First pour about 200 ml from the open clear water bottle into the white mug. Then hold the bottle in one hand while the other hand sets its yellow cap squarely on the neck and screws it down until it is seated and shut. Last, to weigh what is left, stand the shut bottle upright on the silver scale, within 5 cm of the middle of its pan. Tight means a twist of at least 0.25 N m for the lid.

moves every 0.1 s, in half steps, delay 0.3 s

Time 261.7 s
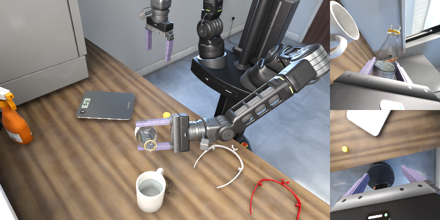C543 R496625480500600500429500570110e552541542 L485629364402501481490415552061e615583409

hold
hold
R503500499500496500493 L503496504497500501500
R504502493500490500486 L504494506491500500500
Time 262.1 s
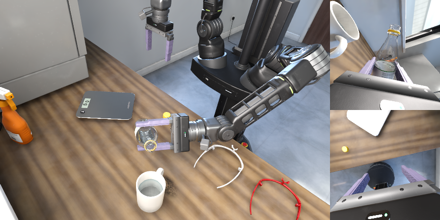C543 R496625480500600500429500570110e552541542 L485629364402500481490415552061e615583409

R503506486500484500500 L506490510486500497500
R502508479500478500485 L509488513480500495500
R503510472499470502500 L512488517474500494500
R504514469497466501494 L514484518470500494500
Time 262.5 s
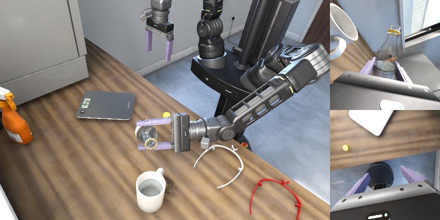C543 R497626478500600500426500567099e552541541 L485628364402500481490418556061e616583409

R505514467498464499500 L518484513469500496500
R503512466500464500493 L525486508467500495500
R504514464500464500500 L532490498468498493500
R504514464497464501493 L540490491469494491500
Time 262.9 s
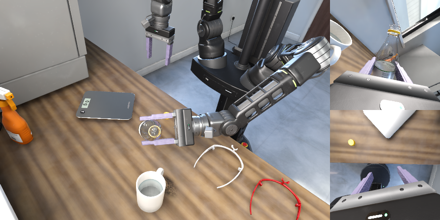C543 R497629472500600500412500548082e551542535 L488626367402500481486432572061e617578411

R505514467497464501500 L549492482469492491500
R505512467500464500493 L554492476469492491500
R503512466500464500500 L556496472469492491500
R503514466497464501500 L556496472469492491500
